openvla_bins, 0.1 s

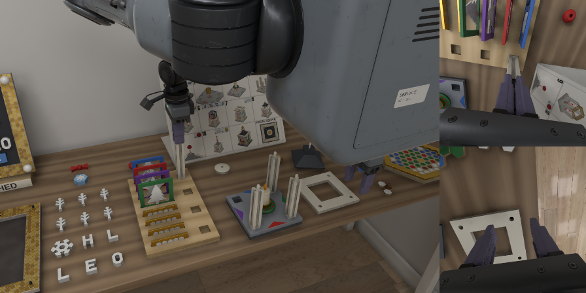R 395 105 1087, -2 83 55, 38 52 -76, 56. L -120 -25 1098, -2 83 55, -34 -52 78, 7. Base. Camera 749, 2 -83 -55

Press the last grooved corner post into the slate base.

128 128 128 128 128 128 152 131 122 122 128 128 128 0 128 128 128
